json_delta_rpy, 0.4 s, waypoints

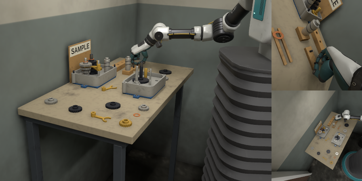R 452 -586 814, 3 -27 -96, 99 13 0, 0, tips 18 36 106, 19 55 108, 7 44 65, -10 41 58, -21 40 53. Base. Camera 461 963 1261, 0 -93 -36, -100 -1 4

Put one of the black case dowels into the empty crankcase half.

{"arm": {"position": {"x": -0.3, "y": -0.4, "z": 17.0}, "rotation": {"roll": 0.4, "pitch": -0.3, "yaw": 0.0}, "thumb": {"thumb_x": 0.6, "thumb_y": 3.4, "thumb_z": -1.2}, "index": {"index_x": 0.8, "index_y": -4.9, "index_z": -2.8}, "middle": {"middle_x": 0.0, "middle_y": 1.0, "middle_z": -1.5}, "ring": {"ring_x": 0.0, "ring_y": 0.9, "ring_z": -1.8}, "little": {"little_x": 0.2, "little_y": 0.5, "little_z": -1.1}}, "base": {"forward": 0.1, "left": 0.1, "turn_left": 0.0}}
